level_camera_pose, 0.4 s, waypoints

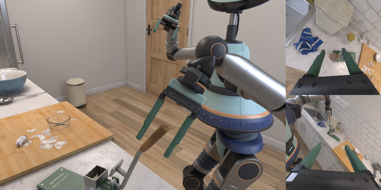R 99 163 1161, -29 36 -89, -91 -40 14, 80. L 26 290 445, -52 80 -31, -84 -44 31, 57. Camera 1463, 0 38 93, 100 0 0
R525541540471536411409460514080 L507573361448580469416456531057

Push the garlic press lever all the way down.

L502569365446576464419465548033
